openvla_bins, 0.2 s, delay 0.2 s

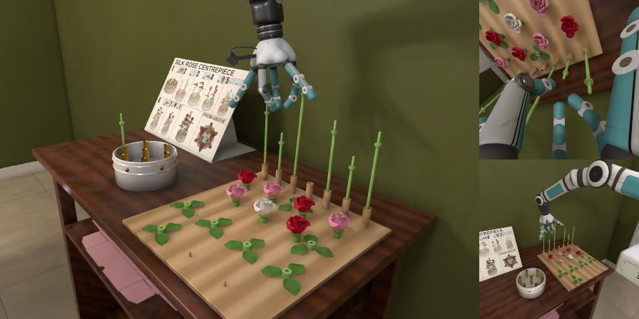R 93 -133 853, 14 97 21, 63 -25 74, 28, tips 0 -22 146, 112 -36 130, 13 18 147, -13 18 147, -113 -37 129. Base. Camera 418, 3 -93 -37

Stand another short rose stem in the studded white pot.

128 136 131 128 129 129 45 128 128 128 128 128 128 128 128 128 128 128 128 128 128 128 128 128 128
